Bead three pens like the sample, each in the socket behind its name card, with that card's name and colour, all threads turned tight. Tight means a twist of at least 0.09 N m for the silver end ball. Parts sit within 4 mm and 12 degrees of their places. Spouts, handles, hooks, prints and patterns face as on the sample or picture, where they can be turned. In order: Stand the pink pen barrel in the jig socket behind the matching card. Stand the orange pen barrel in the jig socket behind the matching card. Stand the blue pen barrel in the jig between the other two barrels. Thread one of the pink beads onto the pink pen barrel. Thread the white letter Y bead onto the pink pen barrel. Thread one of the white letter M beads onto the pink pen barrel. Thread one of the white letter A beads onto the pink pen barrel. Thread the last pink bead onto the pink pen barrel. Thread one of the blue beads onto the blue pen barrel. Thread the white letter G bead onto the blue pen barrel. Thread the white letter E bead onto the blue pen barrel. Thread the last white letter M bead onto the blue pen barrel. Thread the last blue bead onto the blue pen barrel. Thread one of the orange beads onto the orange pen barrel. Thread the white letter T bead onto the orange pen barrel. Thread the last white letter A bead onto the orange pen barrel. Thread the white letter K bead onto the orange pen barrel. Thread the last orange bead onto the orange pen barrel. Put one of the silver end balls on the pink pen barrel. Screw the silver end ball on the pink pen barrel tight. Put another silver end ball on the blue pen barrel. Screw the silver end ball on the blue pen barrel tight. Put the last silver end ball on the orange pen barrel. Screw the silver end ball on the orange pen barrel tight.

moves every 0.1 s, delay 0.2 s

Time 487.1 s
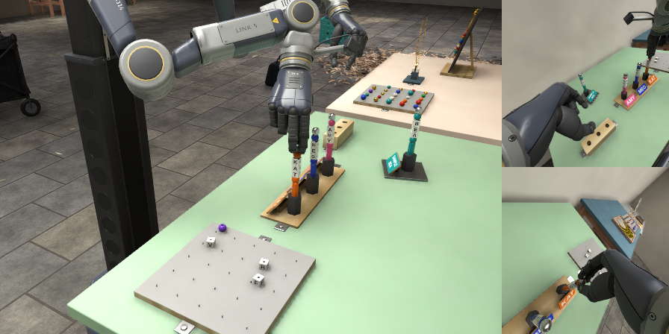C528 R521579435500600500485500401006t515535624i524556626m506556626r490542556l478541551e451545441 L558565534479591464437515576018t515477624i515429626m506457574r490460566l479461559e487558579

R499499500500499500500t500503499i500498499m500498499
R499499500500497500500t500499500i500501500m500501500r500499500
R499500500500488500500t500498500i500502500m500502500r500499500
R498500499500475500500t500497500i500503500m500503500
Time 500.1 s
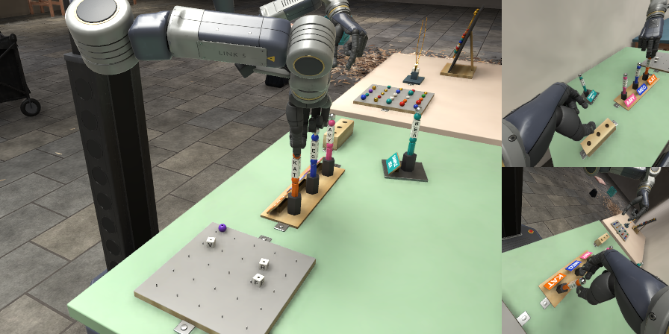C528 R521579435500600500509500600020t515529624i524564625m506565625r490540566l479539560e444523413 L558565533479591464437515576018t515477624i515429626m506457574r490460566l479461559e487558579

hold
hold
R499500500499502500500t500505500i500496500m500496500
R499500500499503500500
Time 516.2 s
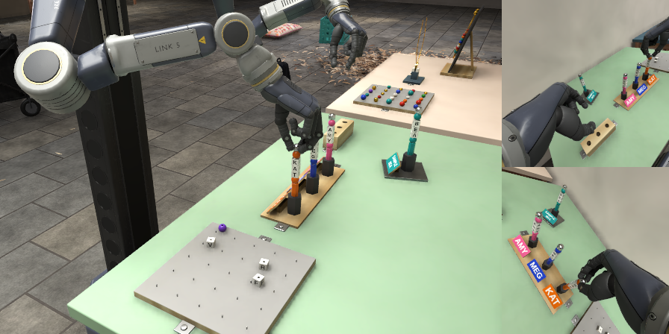C528 R520579435500600500600500492004t515538624i524556625m506558625r490540563l479539557e419543420 L558565533479591464437515576018t515477624i515429626m506457574r490460566l479461559e487558579

R499499500500509500500m500490495r500500497l500500498
R499499500500515500500r500500497l500500498
R499499501500518500500
R499500501500518500500
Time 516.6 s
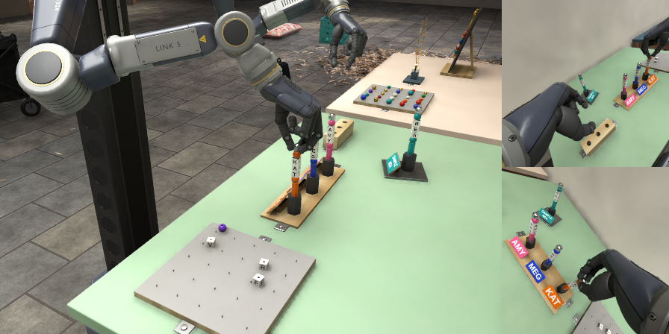C528 R520579435500600500599500486003t515538624i525555625m505558625r490540560l479539554e419544421 L558565533479591464437515576018t515477624i515429626m506457574r490460566l479461559e487558579

R499500501499518500500r500501499l500501499
R499499500499519500500e511503507
R499499500500519500500
R499500500500519500500t506520492m500488495r499501499l500501499
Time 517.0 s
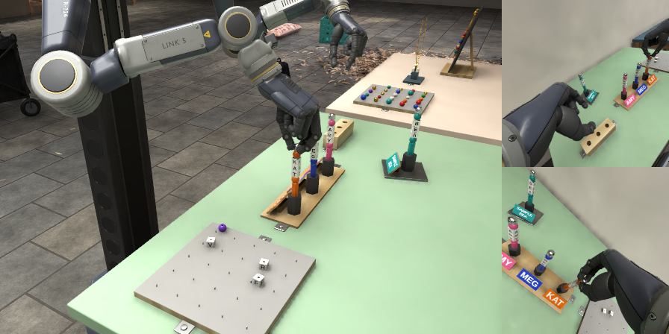C528 R520579436500600500590500457003t512538623i525554625m505559625r491540558l479540552e423548427 L558565534479591464437515576018t515477624i515429626m506457574r490460566l479461559e487558579

R499499500500519500500
R499499500500518500500
R499500500500518500500t509520492m499487494r500502499l500501499
R498500500500519500500e517498503
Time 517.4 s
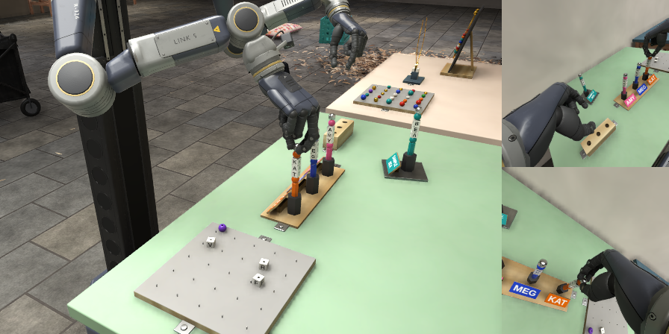C528 R520579436500600500574500433003t511539623i525553625m506559626r490541557l478541551e428549430 L558565534479591464437515576018t515477624i515429626m506457574r490460566l479461559e487558579

R498499500500519500500
R499499500500519500500t511520492
R499499499500519501500
R499499499500517500500
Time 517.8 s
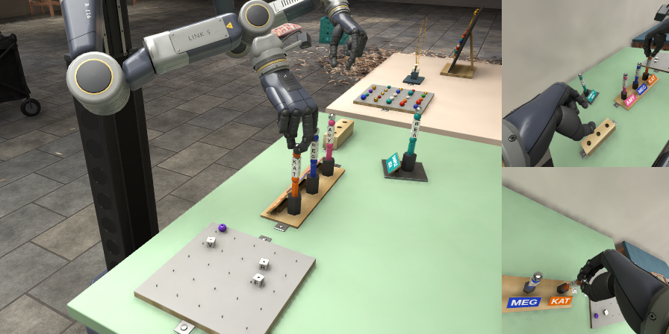C528 R520579436500600500556500417001t510540623i525553624m505559625r490543556l478542550e433549432 L558565534479591464436515576018t515477624i515429626m506457574r490460566l479461559e487558579

R498499499500511500500t513520492m500487493
hold
R498499499
Rt513520492m500486493
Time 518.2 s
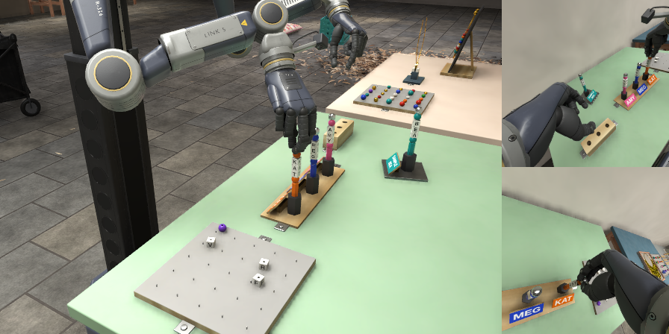C528 R520579436500600500536500407001t510540623i524551624m505559625r490543556l478542550e439548434 L559565534479591464436515576018t515477624i515429626m506457574r490460566l479461559e487558579

Rt510515495i498495498m500489495
Rt503505498i499498499m500496498
Rt498499500i500501500m499500500
Rt499498500i500502500m499501500
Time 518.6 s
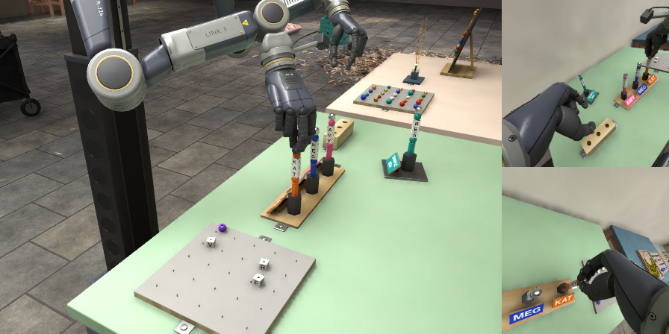C528 R520579436500600500535500406001t512539623i524551624m506560625r490543556l478542550e439548434 L558565534479591464437515576018t515477624i515429626m506457574r490460566l479461559e487558579

Rt500497500i500504500m500502500
Rt501496500i501506501m500503500
Rt503493500i501512501m501505499r500500503l500499503
Rt504494501i500514502m501505499r500499504
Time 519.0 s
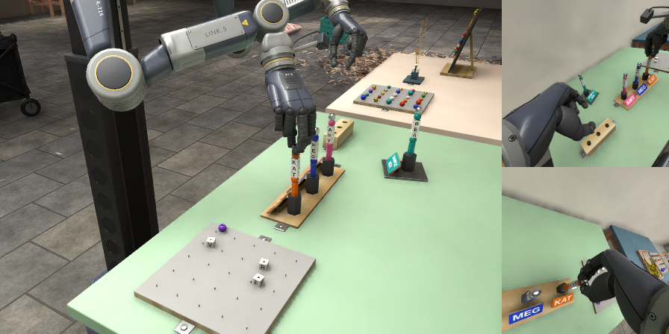C528 R520579436500600500535500406007t510536623i524553623m505563626r490543556l478542550e439548434 L558565534479591464437515576018t515477624i515429626m506457574r490460566l479461559e487558579

Ri499510501m501501500r500498507l501498506
Rt502498501i499502501m500498500l500499503
Rm500497500r500500503l501498503
Rr500500502l501499503
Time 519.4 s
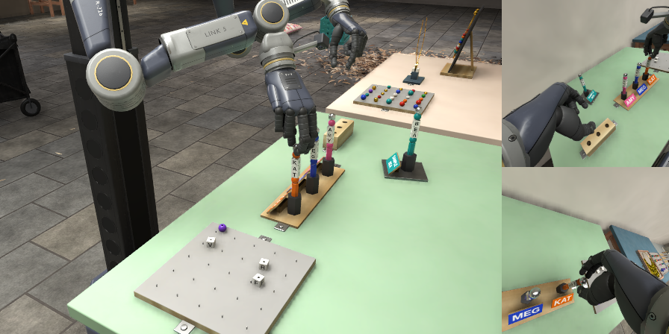C528 R520579436500600500535500406022t514530624i524567625m506567625r490541562l478540555e439548434 L558565533479591464437515576018t515477624i515429626m506457574r490460566l479461559e487558579

Ri500499500r500500502
hold
Rr500499501l500500501
R499500500500498500500
R499500499500489500500
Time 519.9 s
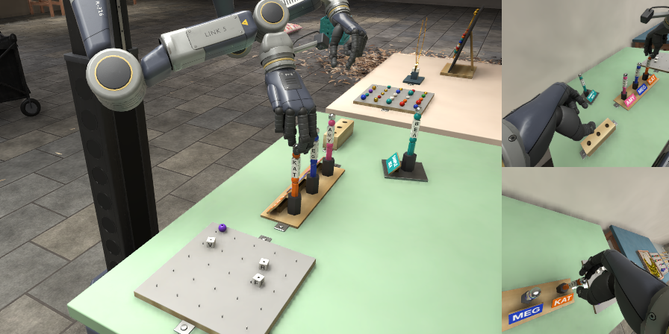C528 R520579436500600500535500406021t514529624i524565626m506565625r490541565l479539559e439548434 L558565534479591464437515576018t515477624i515429626m506457574r490460566l479461559e487558579

R499499499500477500500e481501491
R498499499500466500500
R498499499500460499500e467500487
R498499499500464499500
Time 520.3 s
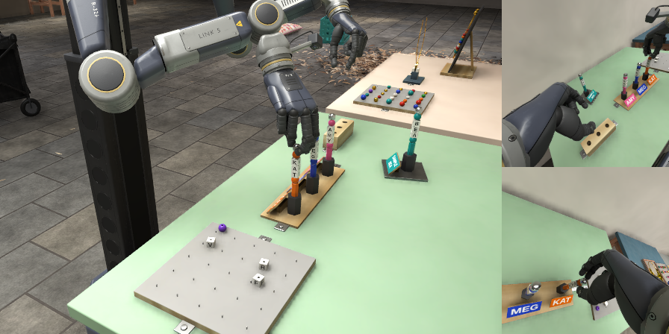C528 R521579436499600500556500417021t514529624i524565626m506565625r490540566l479538559e432549431 L558565534479591464437515576018t515477624i515429626m506457574r490460566l479461559e487558579

R499499499500472499500
R499499500500484500500
hold
R499500500
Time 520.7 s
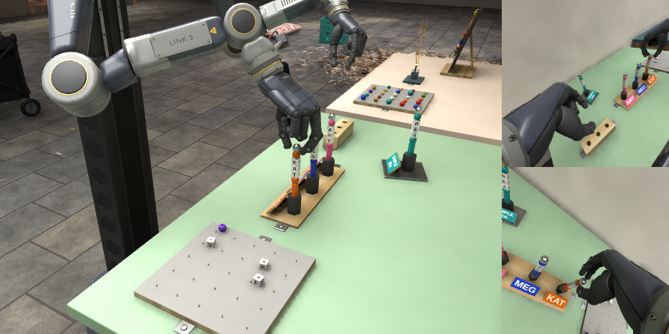C528 R520579435500600500587500450021t514529624i524565626m506565625r490540566l479539559e424548427 L558564533479591464437515576018t515477624i515429626m506457574r490460566l479461559e487558579

hold
hold
hold
R499499500t501505500i500494500m500495500
R499499499
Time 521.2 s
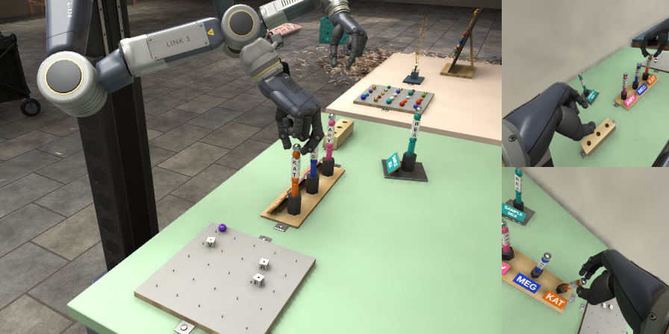C528 R520579435500600500589500454021t514529624i524565626m506565625r490540566l479539559e423548427 L558565533479591464437515576018t515477624i515429626m506457574r490460566l479461559e487558579

R499499499500501500500t500505500i500494500m500495500
R499499500500502500500t500505500i500494500m500495500
Rt500505500i500494500m500495500
R499500500500501500500t500500499i500496500m500498500
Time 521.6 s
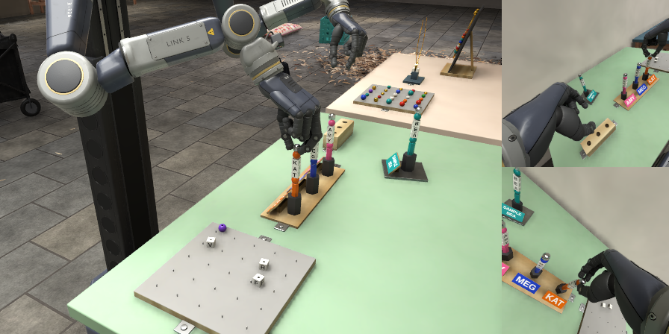C528 R520579435500600500588500453010t515534625i524559626m506559625r490540566l479539559e423548427 L558565533479591464437515576018t515477624i515429626m506457574r490460566l479461559e487558579

R499500500500501500500t501509497i499495498m500497498
R499500500500502500500t502519493i498492496m500494496r500500497l500501498
Rt503525490i497490495m499491495l501500497
R499499501500501500500t503523491r500500497l501501497
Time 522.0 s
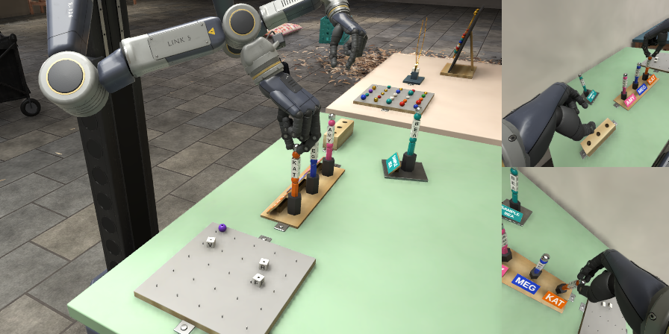C528 R520579435500600500588500452006t515535624i524555626m506557625r490540566l479539559e423548427 L558565533479591464437515576018t515477624i515429626m506457574r490460566l479461559e487558579

R498499500500501499500i497489495m499490495r500500497l501501497
R499499500500503499500r500500497
R499499500500509500500r500500497l500500498
R499499500500515500500i497489496r500500497l500500498
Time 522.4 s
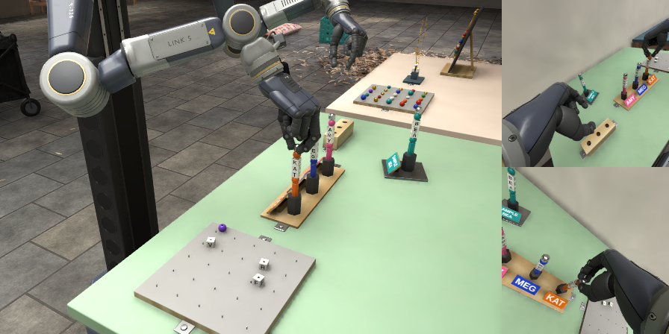C528 R520579435500600500587500450004t514537624i524555625m506557625r490540561l479540555e423548428 L558565533479591464437515576018t515477624i515429626m506457574r490460566l479461559e487558579

R499499500500518500500e514500503
R499499500500519500500r500501498l500501498
R499499500499519500500
R499499499499519500500
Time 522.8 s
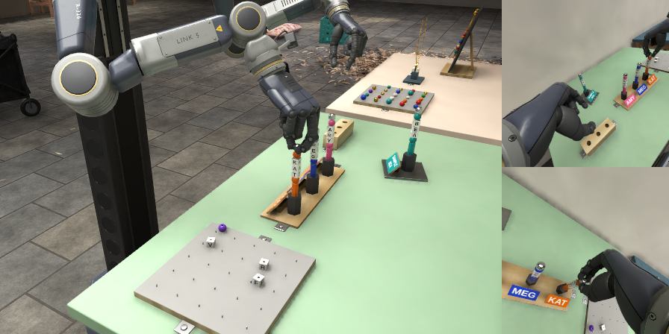C528 R520579436500600500571500429004t512537624i524555625m506557625r491540558l479540553e429549430 L558565534479591464436515576018t515477624i515429626m506457574r490460566l479461559e487558579

R499499500500518500500t507521492m500489495r499501499l500501499
R499499500500518500500
R499499500500519500500t507518493i498494497m500489495r499501499
R499499499500519500500t508516494i499495498m500489495r500502499
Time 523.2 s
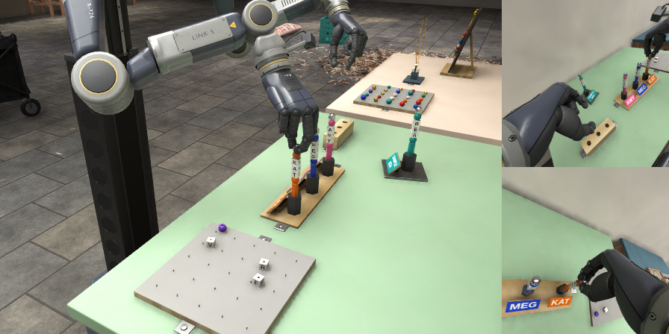C528 R521579436500600500552500414003t512537624i524553625m506558625r490541557l478541551e434549432 L558565534479591464437515576018t515477624i515429626m506457574r490460566l479461559e487558579

R498499499500519500500t509518494i498494498m499488495e518494503
R498499500500518500500t509521492i498492497m499487494
R499499500500518500500t510522492
R499499500500519500500
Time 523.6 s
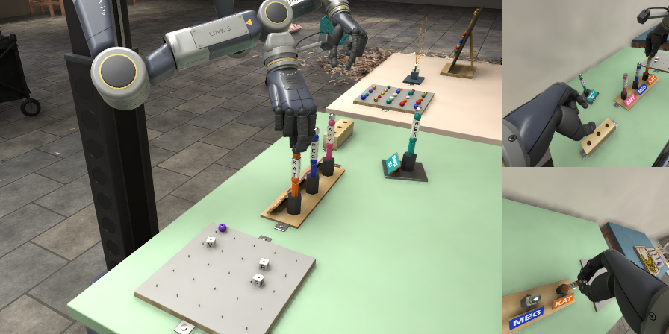C528 R521579436500600500523500403003t511537624i524553625m506558625r490543556l478542551e443547435 L558565534479591464437515576018t515477624i515429626m506457574r490460566l479461559e487558579

R498499499500519500500t512521491m499486493
R498499499500517500500
R498499499500511500500
Rt513522491
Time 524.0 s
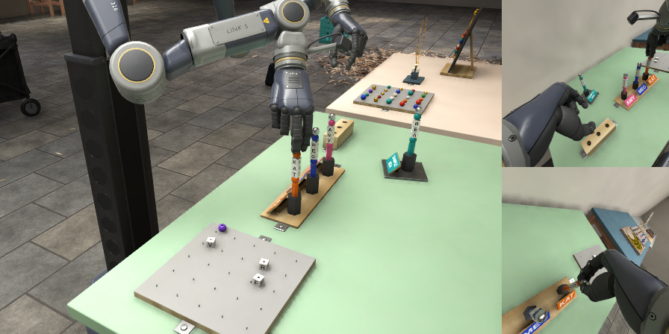C528 R521579436500600500499500400003t510538623i524552625m506559625r490543556l478542551e448546438 L559565534479591464436515576018t515477624i515429626m506457574r490460566l479461559e487558579

hold
hold
Rt507511497i499496499m500493497
Rt499500500i500499500m500499500
Rt500499500i500502500m500501500
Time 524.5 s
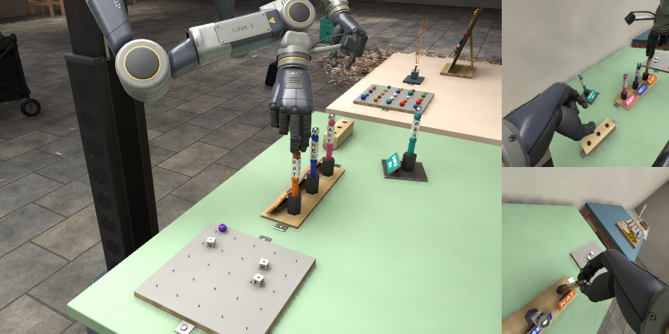C528 R521579436500600500492500400003t510537623i524552625m506558625r490543556l478542551e450545439 L558565534479591464437515576018t515477624i515429626m506457574r490460566l479461559e487558579

Rt501498500i500504500m500503500
Rt502497500i500505500m500503500
Rt503494500i500510500m500506499r500499502l500499501
Rt504494500i500510500r500497503l501497503
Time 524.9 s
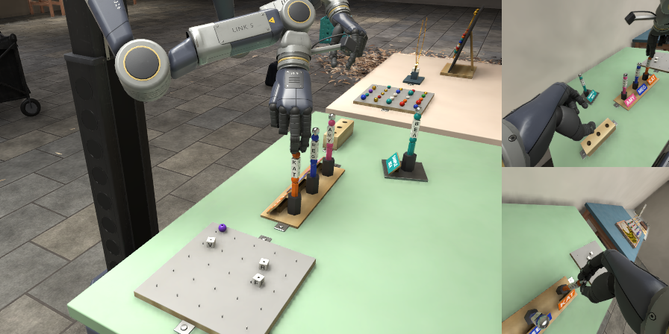C528 R521579435500600500492500400008t509535624i524555625m506561626r490543556l478542551e450545439 L558565534479591464437515576018t515477624i515429626m506457574r490460566l479461559e487558579

Rt504497501i500507501m500501500r500499505l500498505
Rt503499501i500502501r500499503l500499503
Rr500500502l500500502
Rr500500502l501500502
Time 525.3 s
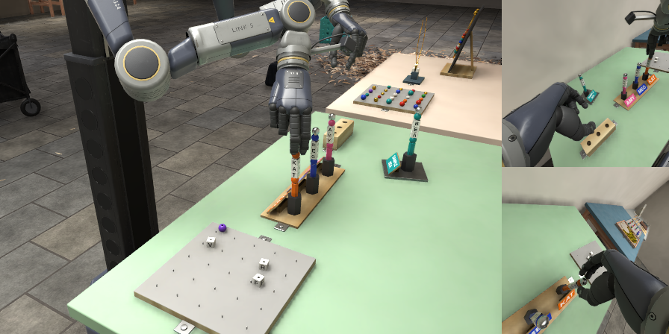C528 R521579435500600500492500400021t513529624i524565625m506565625r490541560l478539555e450545439 L558565534479591464437515576018t515477624i515429626m506457574r490460566l479461559e487558579

Rr500500502
Rr500500502
Rr500500502l500500502
Rr500500502
R498500500500494500500r500500502l500500502
R498500500500484500500
R498500500500472500500r500499501e478505487
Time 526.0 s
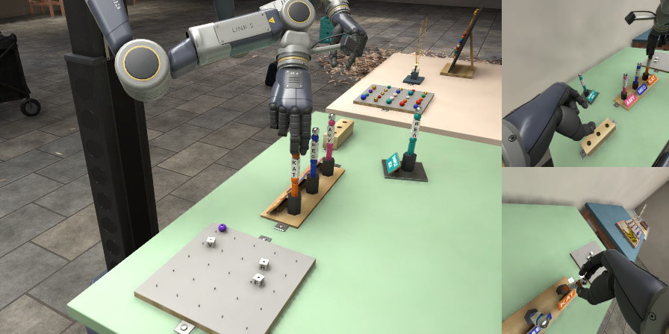C528 R521579435500600500493500400020t514529625i524564626m506564625r490541564l478539559e449545439 L558565534479591464437515576018t515477624i515429626m506457574r490460566l479461559e487558579

R498500500500462500500
R498499499500457500500
R498499499501456500500e462505487
R498500500500456500500
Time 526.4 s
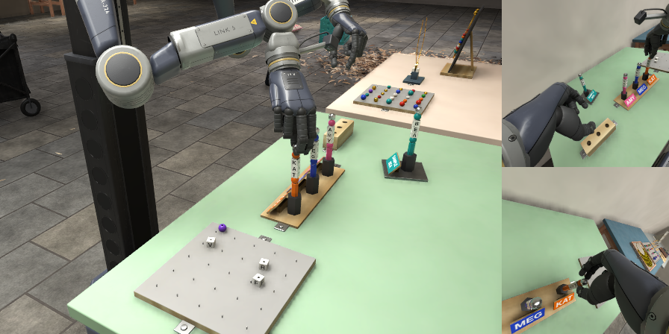C528 R521579435500600500531500405020t514529625i524564626m506564625r490540566l478539559e441547434 L558565534479591464437515576018t515477624i515429626m506457574r490460566l479461559e487558579

R498500500500456500500e467498485
R498500500500460500500
R499499499500467499500
R499499499500478499500
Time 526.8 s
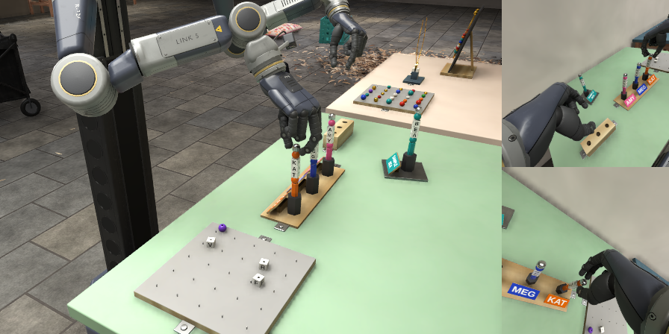C528 R520579435499600500583500444020t514529625i524564626m506564625r490540566l479539559e425549429 L558565534479591464437515576018t515477624i515429626m506457574r490460566l479461559e487558579

R498499499500490500500
hold
hold
R498500500t501505500i500495500m500495500
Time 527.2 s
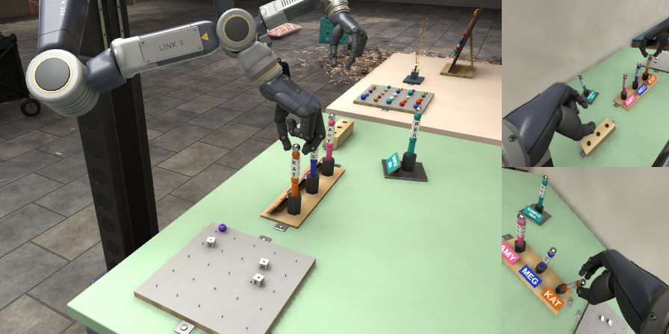C528 R520579435500600500597500475020t514529625i524564626m506564625r490540566l479539559e420546424 L558565533479591464437515576018t515477624i515429626m506457574r490460566l479461559e487558579

R497500500500501500500t501506500i500494500
Rt500506500i500494500m500495500
R498500500500502500500t500505500i500494500m500494500
Rt500501500i500493500m500494500
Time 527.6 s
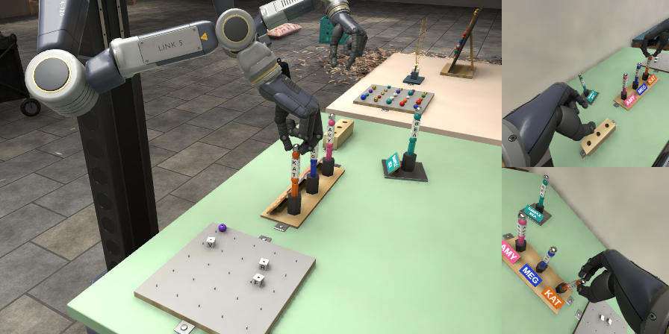C528 R520579435500600500597500474011t515534625i524559626m506560625r490540566l479539559e420547425 L558565533479591464437515576018t515477624i515429626m506457574r490460566l479461559e487558579

R499500500500501500500t500505499i499497499m500498499
R499500500500501500500t501514495i498494497m499496497r500501498l500500498
R499500500500502500500t502523491i497491495m499492495r500500497l501500497
Rt503524490i497489495m499490495r500500497
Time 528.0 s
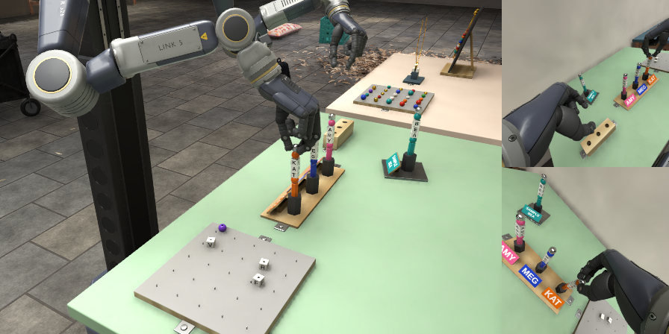C528 R520579435500600500596500472007t515534625i524556626m507557626r490540566l478539559e420547425 L558565534479591464437515576018t515477624i515429626m506457574r490460566l479461559e487558579

R499499500500501500500i497487495r500500497l501501497
R499499500500501500500m500490495r500500497
R499499500500503500500r500500497l500500498e501498498
R498499500500509500500t502521492r500500497l500500498
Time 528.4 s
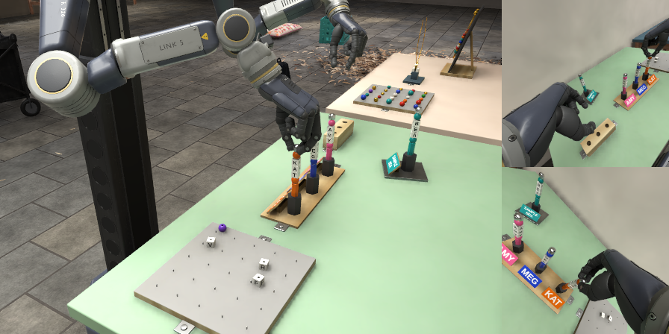C528 R520579435500600500596500470004t515538624i524557626m506557625r490540562l479540556e420547425 L558565533479591464437515576018t515477624i515429626m506457574r490460566l479461559e487558579

R498499500500515500500
R499499501500518500500r500501498l500501498
R499499501500518500500
R499499500500518500500
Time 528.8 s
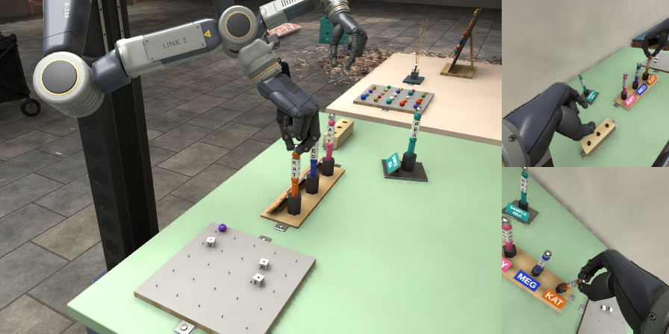C528 R520579435500600500588500452004t513537624i524556625m506557625r490540558l479540553e423548428 L558565534479591464437515576018t515477624i515429626m506457574r490460566l479461559e487558579

R499500500500519500500t506522491i498489496m499489495r499501498l500501499
R499500500500519500500
R499499500499519500500e516498502
R499499500499518500500t509522491i497491496m499488494r500502499
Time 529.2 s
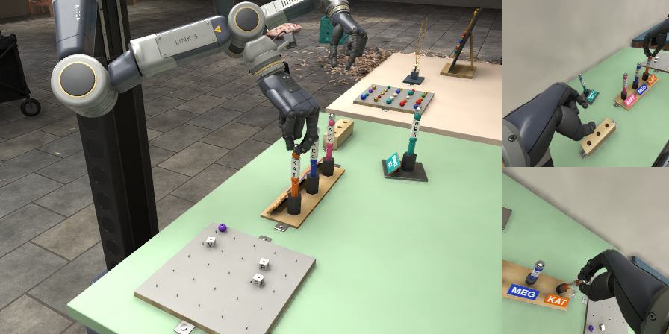C528 R520579435500600501571500430003t511538624i524554625m506558625r490542556l478541551e428550431 L558565534479591464437515576018t515477624i515429626m506457574r490460566l479461559e487558579

R499499499500518500500
R498499499500519500500
R498499499500519500500
R498499499500519500500t513522491m499486493
